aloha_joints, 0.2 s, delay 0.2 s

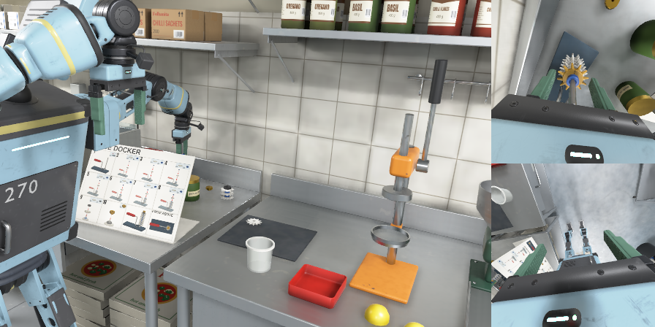R joints 136 13 -79 72 -63 115 -112, 429 -52 491, 0 0 -100, 0 -100 0, 110. L joints 12 112 -99 54 12 59 93, -19 848 135, -1 0 -100, 23 -97 0, 64. Torso joints 491. Base. Camera 1030 -730 684, -40 87 -29, 90 43 5
[0.202, 1.963, -1.736, 0.941, 0.215, 1.037, 1.630, 0.58, 2.374, 0.218, -1.374, 1.249, -1.105, 2.011, -1.947, 1.00, 0.491, 0.000, 0.000, 0.000]

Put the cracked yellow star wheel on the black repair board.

[0.202, 1.967, -1.736, 0.942, 0.215, 1.039, 1.630, 0.41, 2.374, 0.219, -1.374, 1.249, -1.105, 2.011, -1.947, 1.00, 0.491, 0.000, 0.000, 0.000]
